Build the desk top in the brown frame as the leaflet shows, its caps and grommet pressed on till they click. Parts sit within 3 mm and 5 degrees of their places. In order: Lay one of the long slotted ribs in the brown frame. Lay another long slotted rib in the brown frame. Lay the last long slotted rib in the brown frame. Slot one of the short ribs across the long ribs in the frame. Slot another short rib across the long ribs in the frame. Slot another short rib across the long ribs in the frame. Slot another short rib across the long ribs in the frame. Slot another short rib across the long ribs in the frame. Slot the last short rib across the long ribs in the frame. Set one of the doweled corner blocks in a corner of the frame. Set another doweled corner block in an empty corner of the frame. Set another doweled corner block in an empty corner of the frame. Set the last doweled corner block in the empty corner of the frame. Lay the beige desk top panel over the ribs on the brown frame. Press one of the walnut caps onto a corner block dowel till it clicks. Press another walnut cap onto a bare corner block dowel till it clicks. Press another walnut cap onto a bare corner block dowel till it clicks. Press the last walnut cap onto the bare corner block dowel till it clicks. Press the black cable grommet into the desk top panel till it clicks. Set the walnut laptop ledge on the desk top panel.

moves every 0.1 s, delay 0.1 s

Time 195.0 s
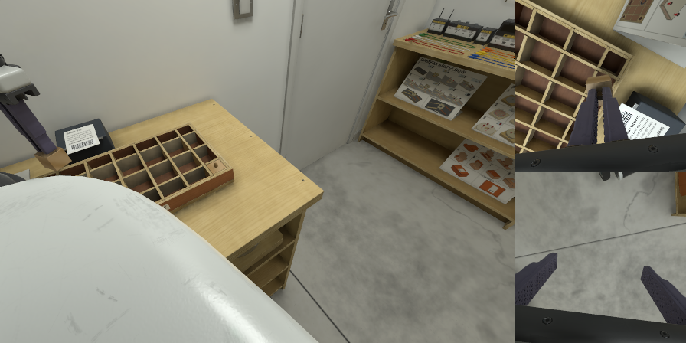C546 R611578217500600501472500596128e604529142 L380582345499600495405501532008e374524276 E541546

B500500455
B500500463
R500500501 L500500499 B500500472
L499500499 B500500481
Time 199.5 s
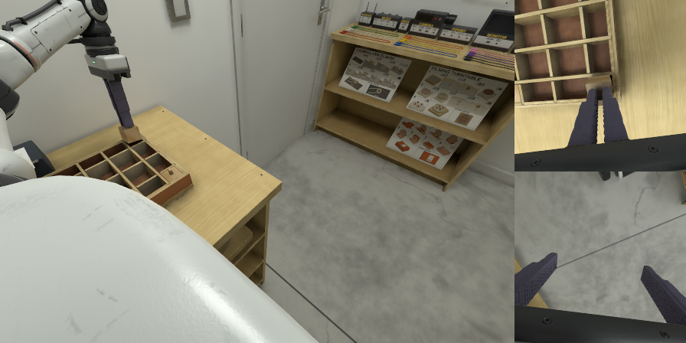C546 R611578218500600500472500596128e606529145 L408591380501598478424515564008e397536322 E541546

L500502504
L500500505501500500500
L500500502504500501500
L499502500507500501500
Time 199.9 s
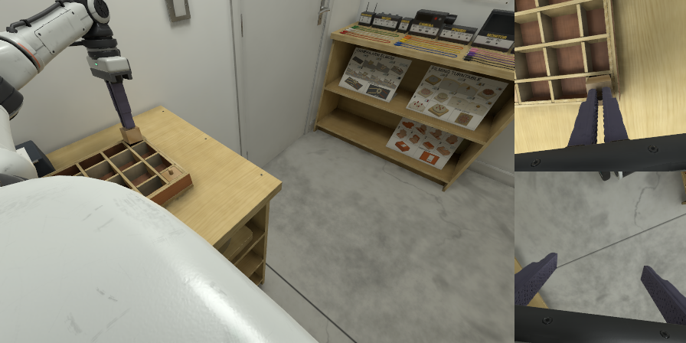C546 R611579218500600500472500596128e606529145 L408592382501598478424515564008e397536322 E541546

L499503499509500501500
L499503499509500501500
L499503499508499501500
L499504499507499500500
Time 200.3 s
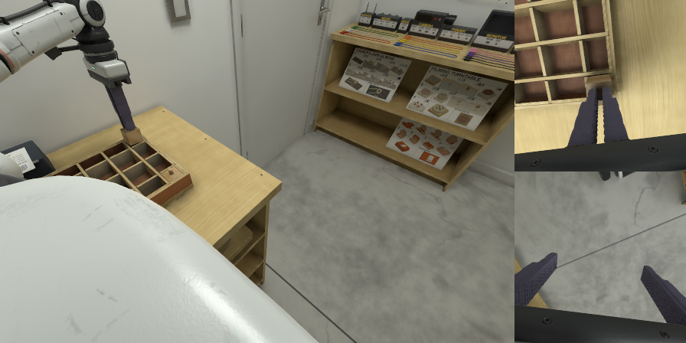C546 R611579218500600500472500596128e606529145 L408592381500600491424506565008e389532314 E541546

L499505499507500500500
L499505499505500501500
L499505499503500501500
L499506498
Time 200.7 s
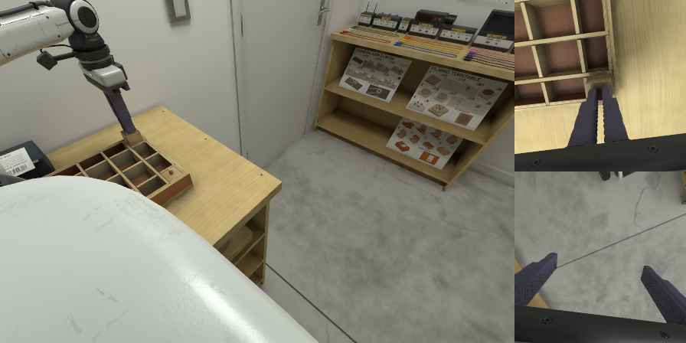C546 R611579218500600500472500596128e606529145 L408594380500600499424501565008e386529309 E541546

L499506499501500500500
L500506499
L500506499
L500506499
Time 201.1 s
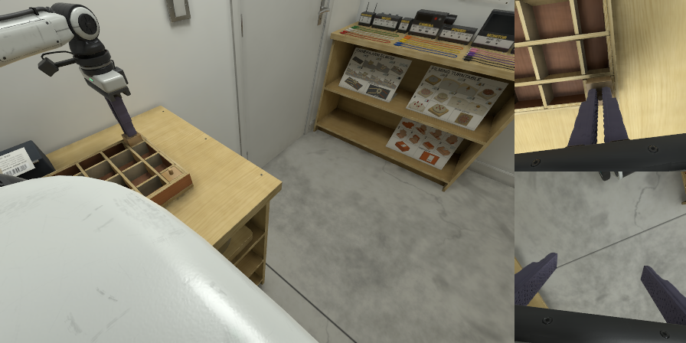C546 R611578218500600500472500596128e606529145 L408597379500600500424500565008e385528307 E541546

L500505499
L500505499
L499506499
L499506499
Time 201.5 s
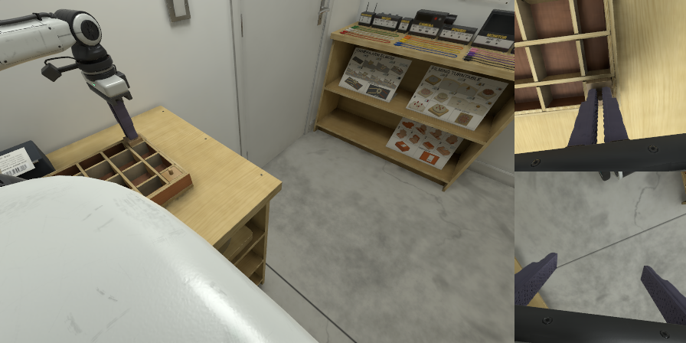C546 R611578218500600500472500596128e606529145 L408599379500600500424500565008e385528307 E541546

L499506499
L499506499
L499505499
L500503499
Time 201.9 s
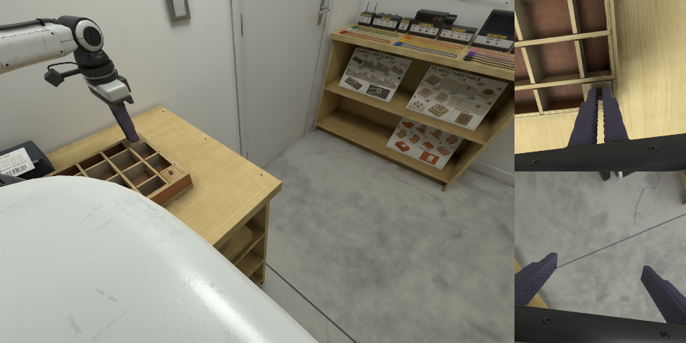C546 R611579218500600500472500596128e606529145 L408602379500600500424500565008e385528307 E541546

hold
hold
L500500500500500500500
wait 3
L500500500500500500516
hold
hold
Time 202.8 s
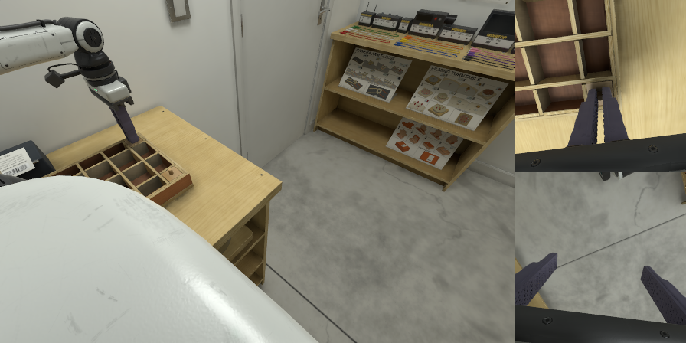C546 R611578218500600500472500596128e606529145 L408602379500600501424500565014e385528307 E541546

hold
hold
L500493500
L500485498499501501513
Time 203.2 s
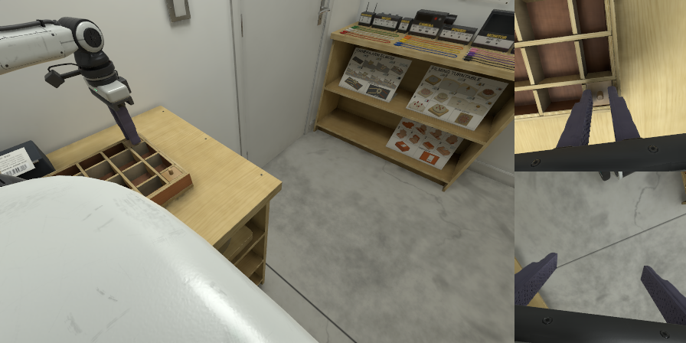C546 R611578218500600500472500596128e606529145 L408601379500600501424500565024e385528307 E541546

L499479487499504501500
L499477474500509500500
L501479464500513500500
L504485460499514500500
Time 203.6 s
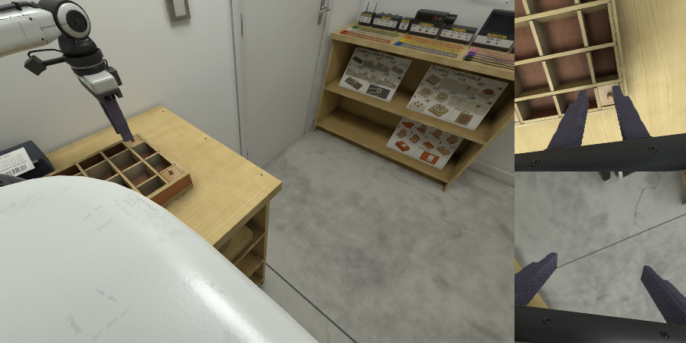C546 R611578218500600500472500596128e606529145 L408591369499600500433499574037e381524299 E541546

L505491468499511500500
L504494478499507499500
L502497488499504499500
hold
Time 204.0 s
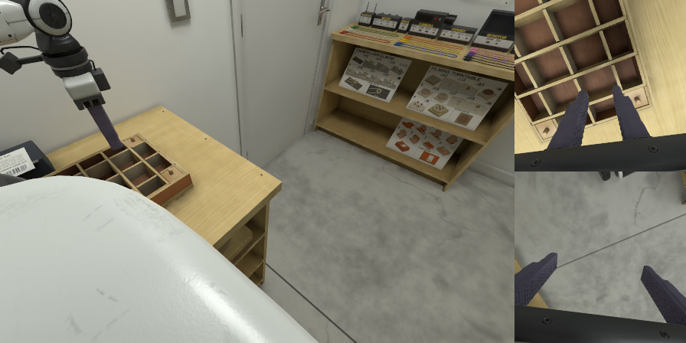C546 R611579218500600500472500596128e606529145 L409588359500600500442500582037e378521290 E541546

hold
hold
B498500500
B492500500
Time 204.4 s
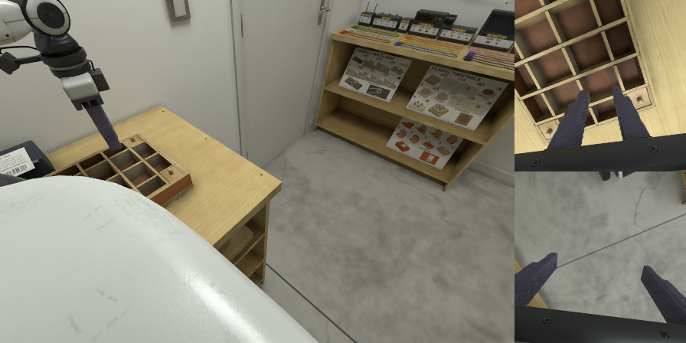C546 R611579218500600500472500596128e606529144 L409588358500600499443500582037e378521290 E541546

B482500500
B472500500
B463500500
B455500500
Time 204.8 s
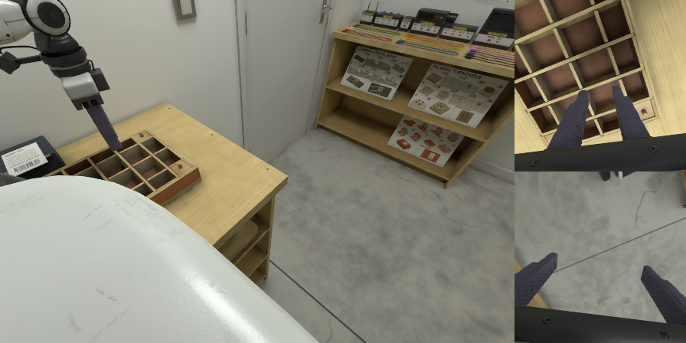C546 R611579218500600500472500596128e606529144 L409588358500600499442500582037e378521290 E541546

B448500500
B442500500
B438500500
B435500501
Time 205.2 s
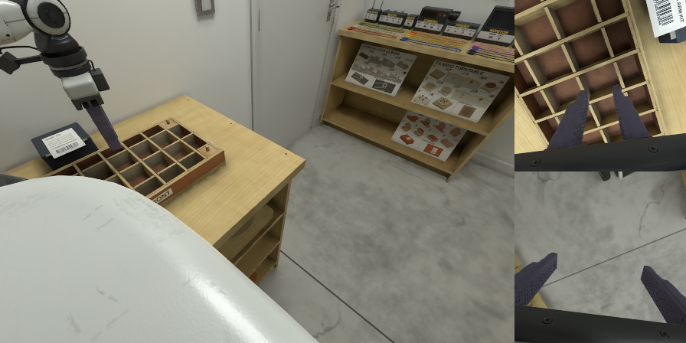C546 R611579218500600500472500596128e606529145 L409588358500600499442500582037e378521290 E541546

B433500501
B433500500
B435500500
B438500500
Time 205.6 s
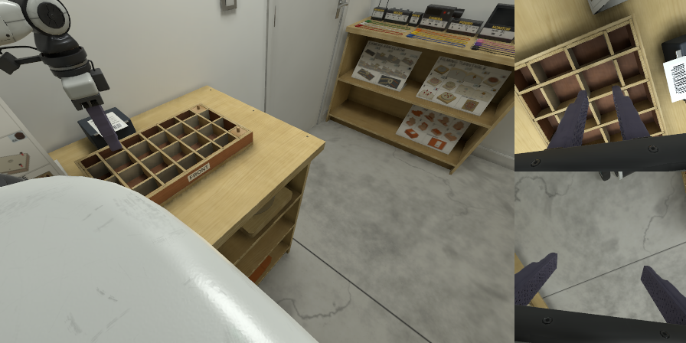C546 R611578218500600500472500596128e606529145 L409588358500600500442500582037e378521291 E541546

B443500500
B449500500
B455500500
B463500500
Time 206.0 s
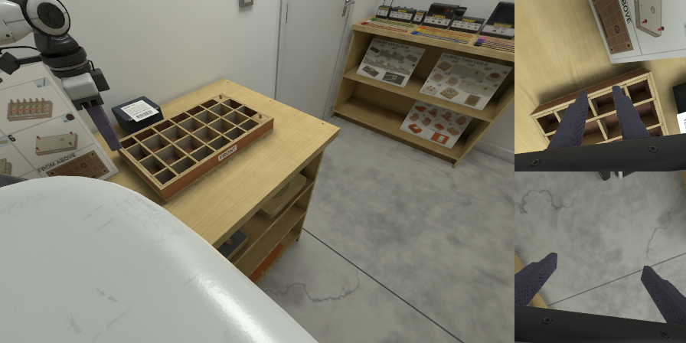C546 R611578218500600500472500596128e606529145 L409588358500600500442500582037e378521291 E541546

B472500500
B482500500
B492500500
B498500504
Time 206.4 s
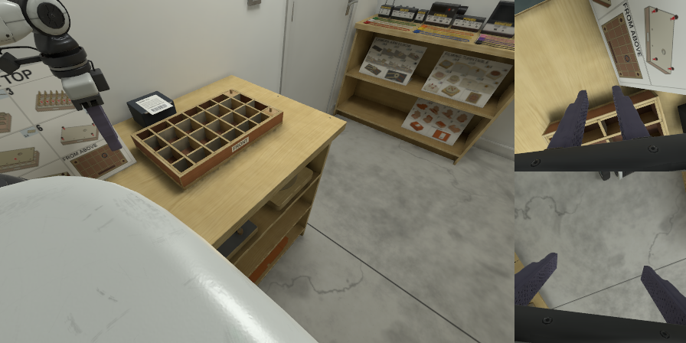C546 R611578218500600501472500596128e606529145 L410588359500600500442500582037e378521291 E541546

B500500512
B500500522
B500500532
R500500501 L499500500 B500500542
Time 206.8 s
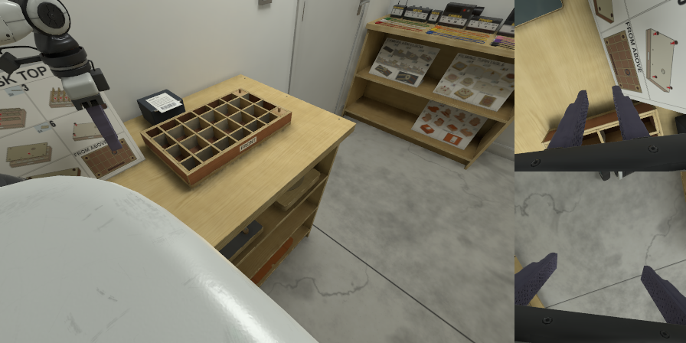C546 R611578218500600500472500596128e606529145 L409588358500600500442500582037e378521291 E541546

L499500500 B500500551
B500500559
L499500499 B500500565
R500500501 B499500570
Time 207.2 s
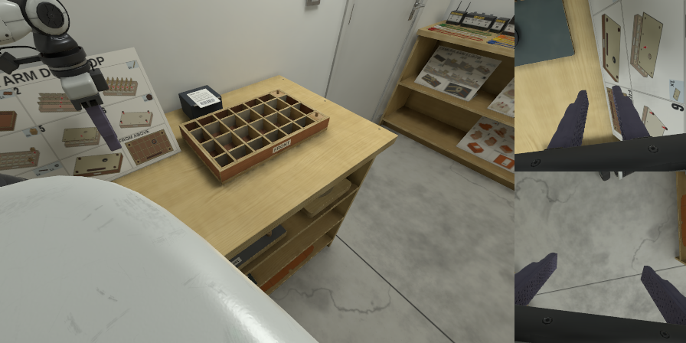C546 R611579218500600500472500596128e606529145 L409588358500600500442500582037e378520290 E541546

B499500574
B500500577
B501500578
R500500500 L500500500 B500500577
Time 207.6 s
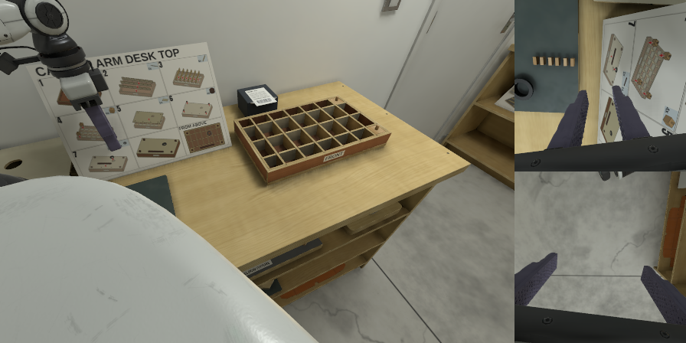C546 R611579218500600500472500596128e606528145 L409588358500600500442500582037e378520290 E541546

B500500575
B500500572
B500500567
B500500561
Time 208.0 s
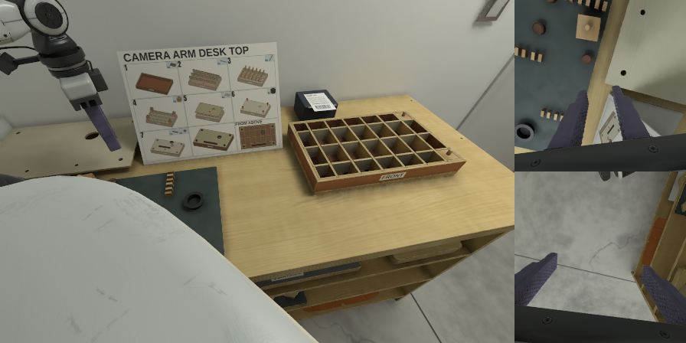C546 R611578218500600500472500596128e606528145 L409588358500600500442500582037e378520290 E541546

L500500500 B500500553
R500500499 B500500545
L501500501 B500500536
B500500526
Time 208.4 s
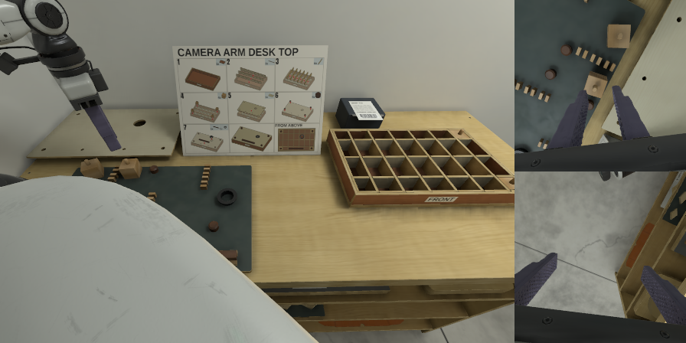C546 R611578218500600500472500596128e606529145 L409588358500600500442500582037e378521290 E541546

B500500515
R500500499 L501500500 B500500506
hold
hold
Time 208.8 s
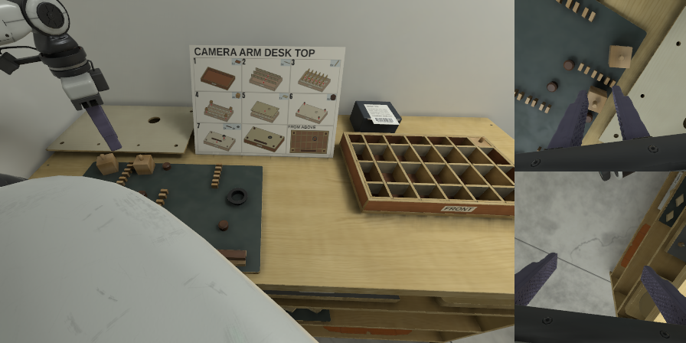C546 R611578218500600500472500596128e606529145 L409588358500600500442500582037e378521290 E541546

hold
L498500500500501500500
L490500502500504500500
L480500504500508500500
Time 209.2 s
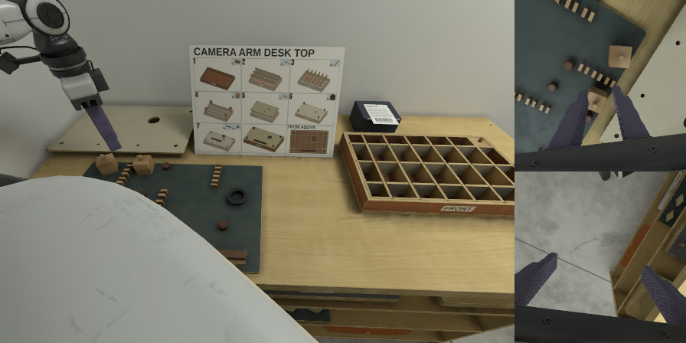C546 R611578218500600500472500596128e606529145 L407588359500600500445500583037e378520290 E541546

L469502506500513500500
L464505507501515500500
L474511505501510500500
L489516502500504500500
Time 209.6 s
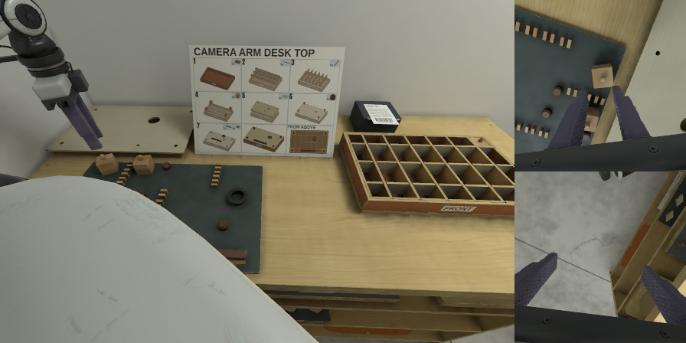C546 R611578218500600500472500596128e606529145 L395591361501600500461500592037e377521288 E541546

L498511501
hold
L500500500
hold
hold
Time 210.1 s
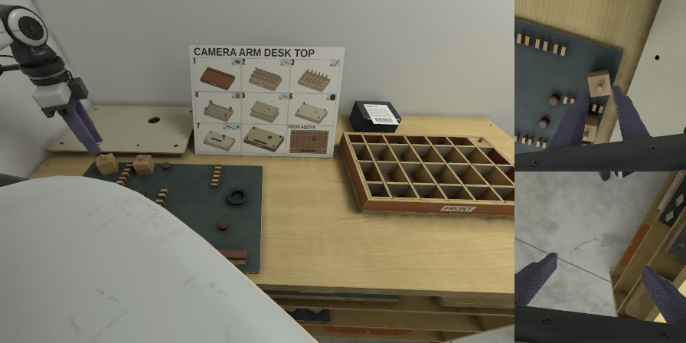C546 R611578218500600500472500596128e606529145 L394594361500600500461500592037e377521288 E541546

L500506499
L500512499500500501500
L500515500
L500517500
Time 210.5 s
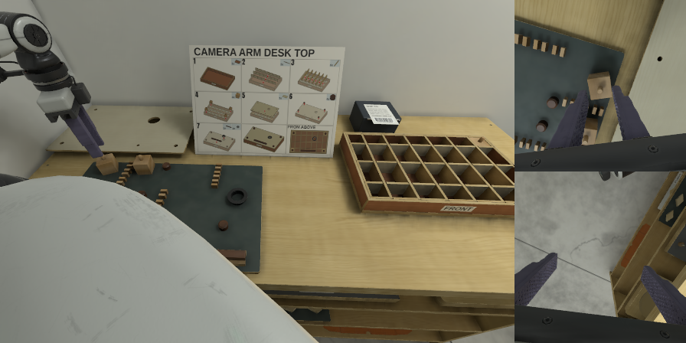C546 R611578218500600500472500596128e606529145 L394598361499600500461500592037e377521289 E541546

L500515500
L500512500
L499507499
hold
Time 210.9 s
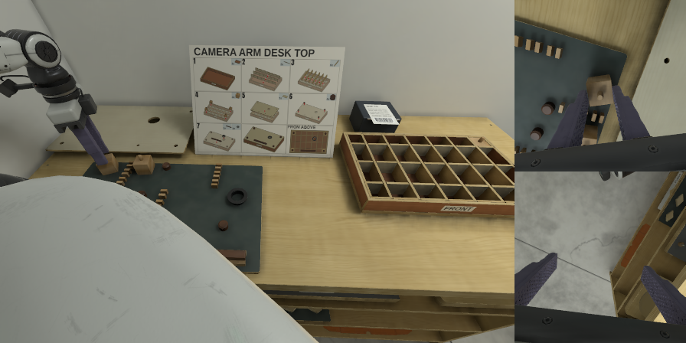C546 R611578218500600500472500596128e606529145 L394603361499600500461500592037e377522289 E541546

hold
L500500500501500500463
hold
L500499500500500500500
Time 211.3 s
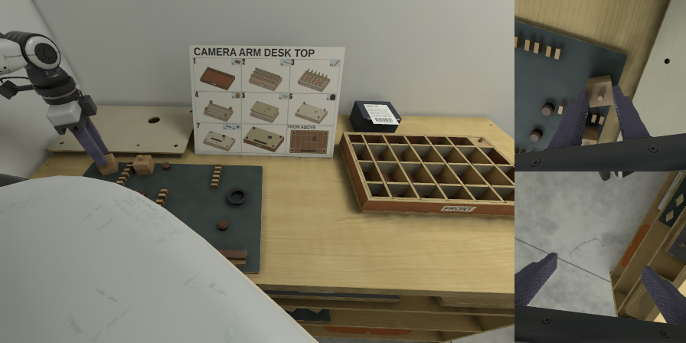C546 R611578218500600500472500596128e606529145 L394603361499600501461499592037e377522289 E541546

hold
hold
hold
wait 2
L500491500
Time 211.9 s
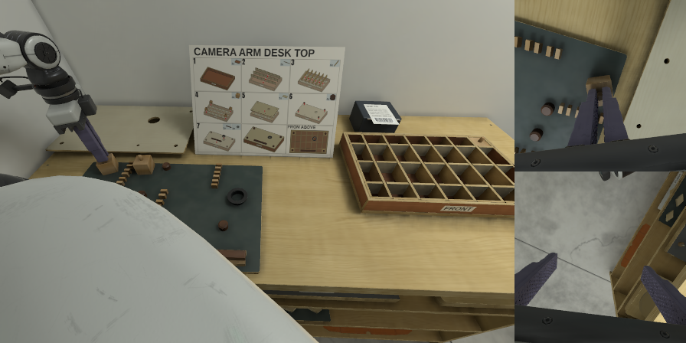C546 R611578218500600500472500596128e606529145 L394603361500600500461499592008e377522289 E541546

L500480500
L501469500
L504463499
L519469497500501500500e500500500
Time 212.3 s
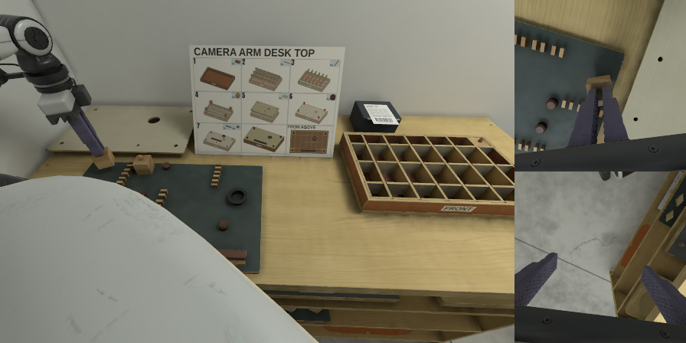C546 R611578218500600500472500596128e606529145 L394593361499600501462499592008e377520288 E541546

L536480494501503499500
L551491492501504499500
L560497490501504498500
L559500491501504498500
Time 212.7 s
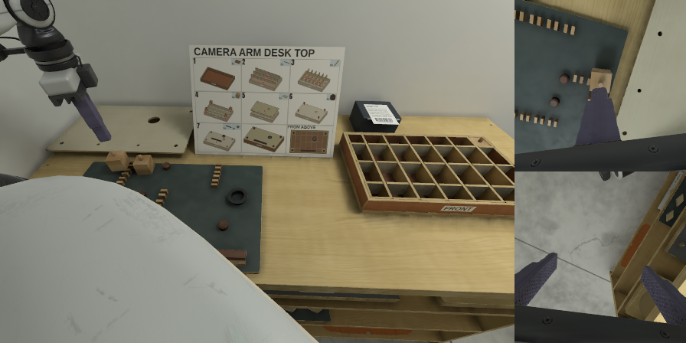C546 R611578218500600500472500596128e606529145 L412585358500600502466498594000e378521291 E541546

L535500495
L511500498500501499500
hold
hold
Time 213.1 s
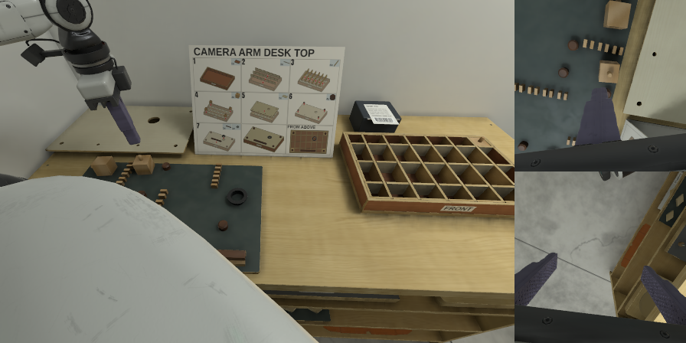C546 R611578218500600500471500596128e606529145 L424585356501600503469497595000e379522293 E541546

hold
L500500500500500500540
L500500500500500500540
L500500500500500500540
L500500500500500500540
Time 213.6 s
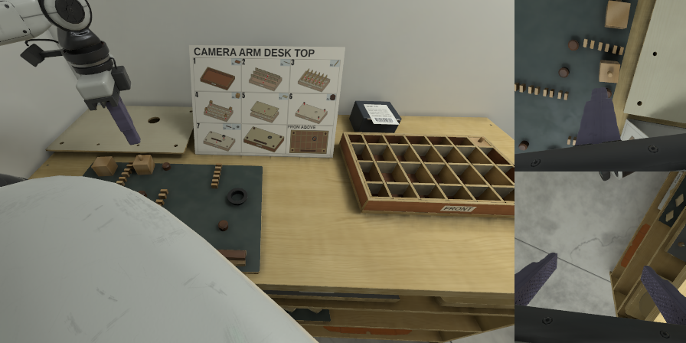C546 R611578218500600500472500596128e606529145 L424585356502600503469497595000e379522293 E541546

L500500500500500500540
L500500500500500500540
hold
hold
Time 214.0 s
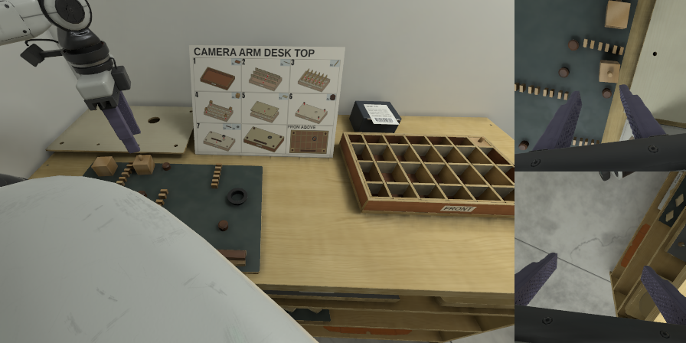C546 R611578218500600500472500596128e606529145 L424585356502600503469497595069e379522293 E541546

hold
hold
L492502501500502500486
L483505502500504501500
L473507502499506501500
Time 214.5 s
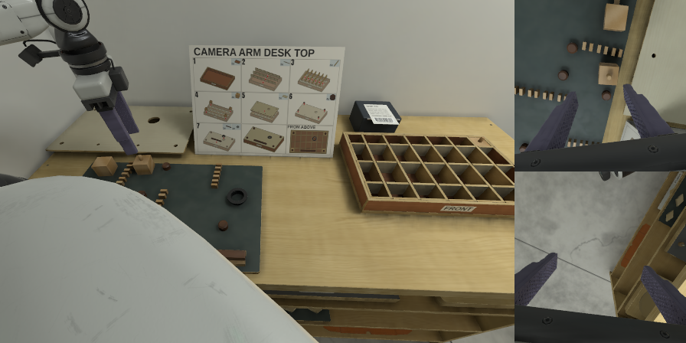C546 R611578218500600500472500596128e606529145 L421586357501600503471497596059e378521292 E541546

L465509503499508501500
L456512505499510501500
L452513505499511501500
L457515504499510501500
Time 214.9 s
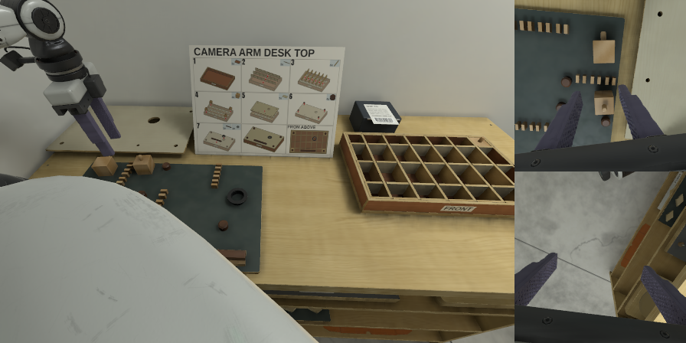C546 R611578218500600500472500596128e606529145 L402591358501600501486499599056e377520287 E541546

L467516504499507501500
L482516503500504501500
L494515501
L499509500
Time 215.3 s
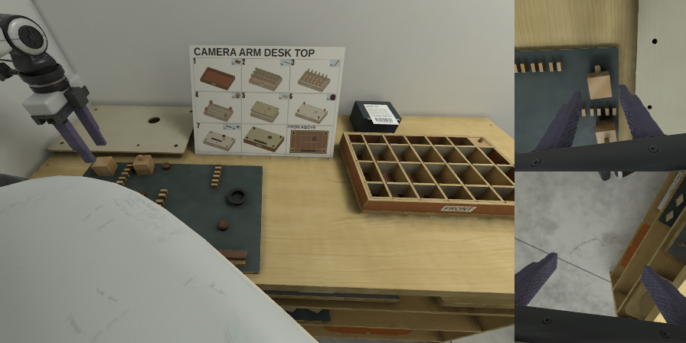C546 R611578218500600500472500596128e606529145 L393598359500600500493500600056e377521286 E541546

hold
hold
L501507500
L500514500499501500500
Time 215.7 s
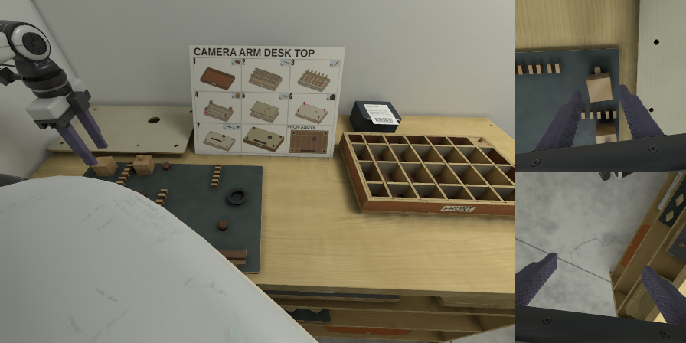C546 R611579218500600500472500596128e606529145 L393600359500600501493499600056e376521287 E541546

L500518499
L500519500
L500517500
L500514500
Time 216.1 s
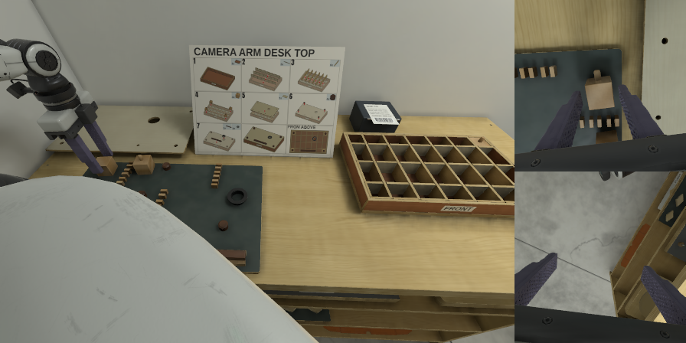C546 R611578218500600500472500596128e606529145 L393608359500600499494501600056e377522289 E541546

L500508500
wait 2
L500500500500500500460
L500500500500500500460
L500500500500500500460
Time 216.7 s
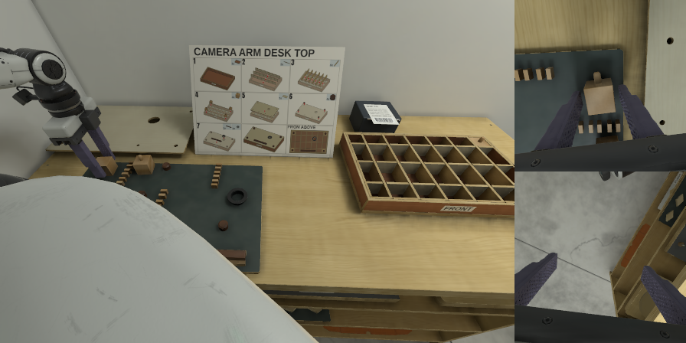C546 R611578218500600500472500596128e606529145 L393610359500600499494501600056e377522289 E541546

hold
L500500500500500500460
L500500500500500500490
L500500500500500500490
L500500500500500500490
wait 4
L500490500
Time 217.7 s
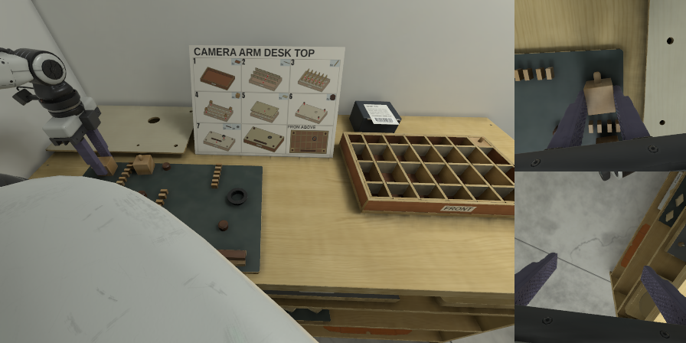C546 R611578218500600500472500596128e606529145 L393610359500600499494501600037e377522289 E541546

L500479500e498500494
L500471499
L505470498500501500500
L521479494500505500500
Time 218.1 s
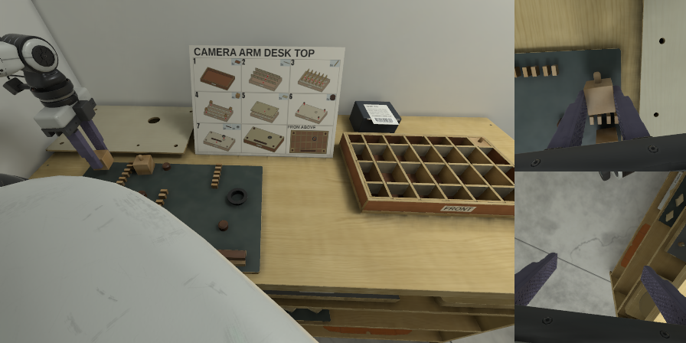C546 R611579218500600500472500596128e606529145 L393600359500600500494500600037e376521287 E541546

L537490490500509500500
L548497486500512500500
L555500485500513499500
L557501485500513499500
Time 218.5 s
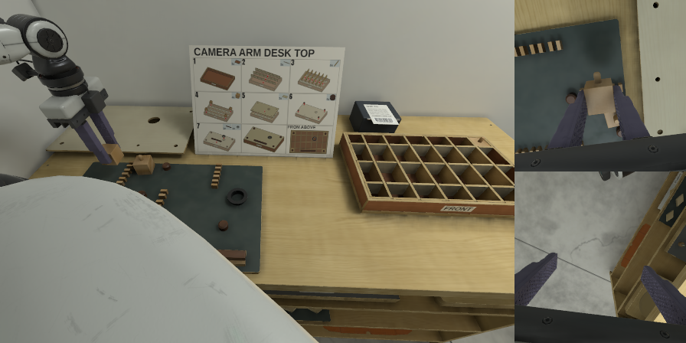C546 R611579218500600500472500596128e606529145 L411596354499600500508500600037e377521288 E541546

L556501484500513499500e505508518
L556500484500513499500e507512523
L556499485499513499500
L556500485499513500500
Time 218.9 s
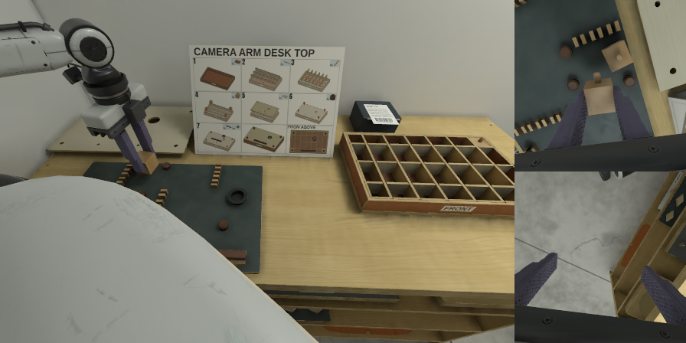C546 R611578218500600500472500596128e606529145 L436596347500600501528499596037e381525299 E541546

L556501486500513500500
L556501486500512499500
L556500485499512499500
L556500484500513500500
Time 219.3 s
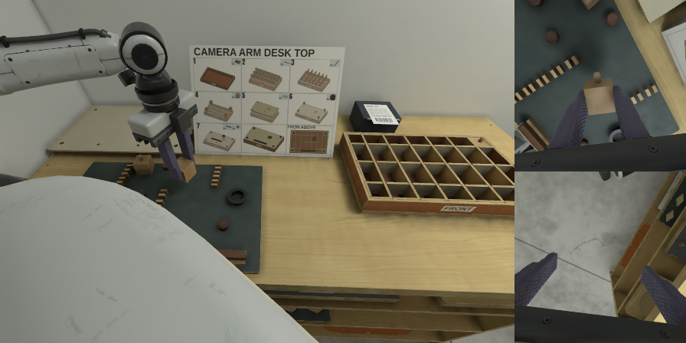C546 R611578218500600500472500596128e606529145 L461596341500600501546500589037e392534317 E541546

L556500484500513500500
L556500484500513499500e551522536
L556500484500513499500e554519531
L556500483500513499500e559516526
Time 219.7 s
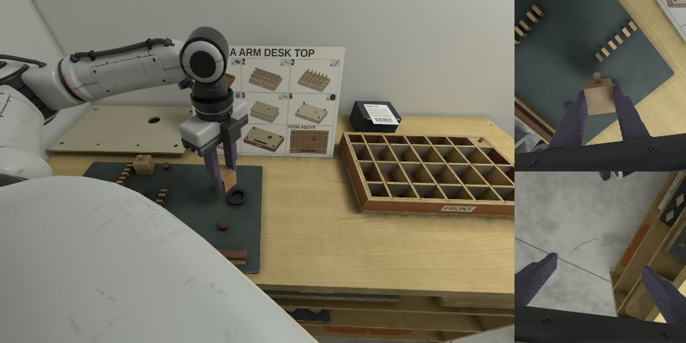C546 R611578218500600500472500596128e606529145 L485596334500600501563500578037e415544334 E541546

L556500482500513500500e561513521
L556500483500513500500e560503516
L555500484500512499500e558496510
L546502487502511501500e550490506
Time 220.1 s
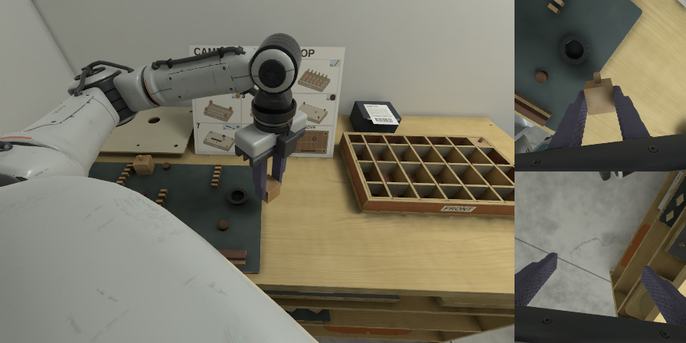C546 R611579218500600500472500596128e606529145 L510596326499600501577500564037e442547341 E541546

L533505491506509503500e542483503
L518505498512505507500e539478500
L506504503518502511500e541473497
Re499499500 L500503505520500513500e543470493
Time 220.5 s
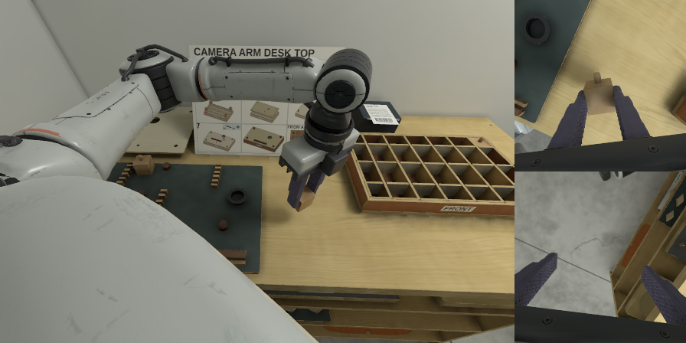C546 R611579218500600500472500596128e606529145 L522599323491599514584500555037e462538341 E541546

L498503505521500513500e543471489
L497503505521500514500e546474484
L497503505520500514500e546477480
L497503504520500513500e546480475
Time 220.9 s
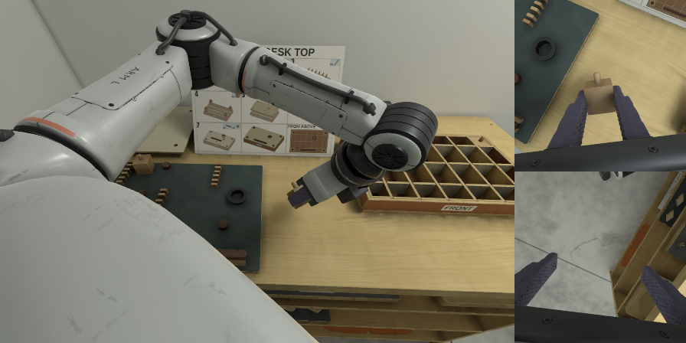C546 R611578218500600500471500596128e606528145 L522600326471585544584500555037e482526334 E541546

L497502504520500513500e546483470
L497501504520500513500e547490465
L497502503519500513500e543497464
L498507502514500509500e533500469
